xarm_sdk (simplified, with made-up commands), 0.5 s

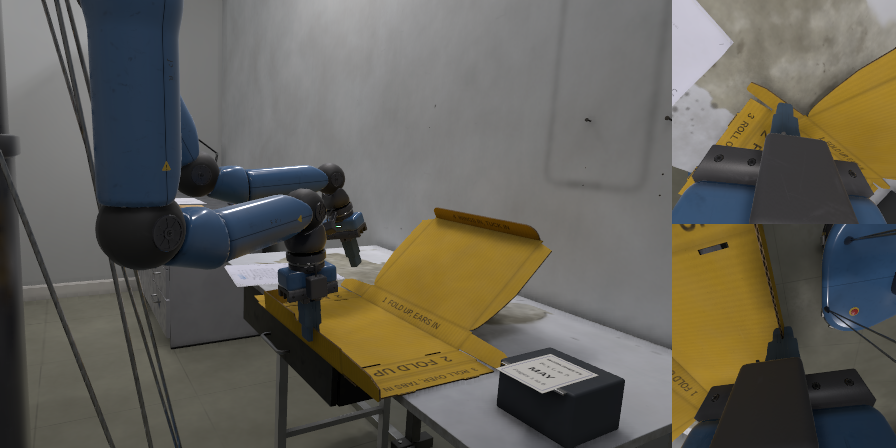R 377 -62 754, 11 1 -99, -99 0 -11, 2. L 639 226 802, 37 -1 -93, 48 -85 20, 0. Base. Camera -4 -827 1087, 48 86 -15, 88 -48 4
right.set_servo_cartesian([377.4, -61.6, 754.4, -173.9, 0.6, -89.8])
right.set_gripper_position(22)
left.set_servo_cartesian([639.4, 225.5, 802.3, 167.6, -18.1, 33.5])
left.set_gripper_position(0)
base.move(0.0, 0.0, 0.0)

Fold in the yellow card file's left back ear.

right.set_servo_cartesian([377.4, -61.8, 754.2, -174.1, 0.3, -89.9])
right.set_gripper_position(2)
left.set_servo_cartesian([669.4, 243.4, 750.3, 163.4, -17.9, 45.8])
base.move(-0.1, 0.0, 0.0)
